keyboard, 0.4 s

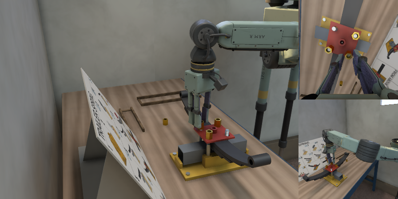R 137 380 752, -1 100 0, -84 -1 -54, 27. Base. Camera 515, -1 39 92, 100 3 0

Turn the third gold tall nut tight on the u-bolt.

> a1 q14 x17
